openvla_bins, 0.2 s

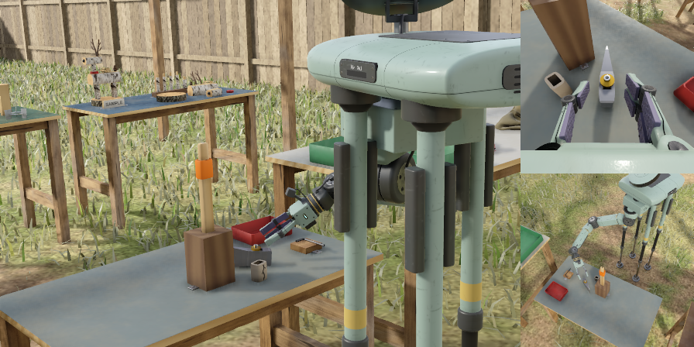R 28 184 2181, -81 59 6, -9 -23 97, 59. Base. Camera 784, -4 -97 -24

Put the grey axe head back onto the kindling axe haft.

125 132 128 128 128 128 125 128 128 128
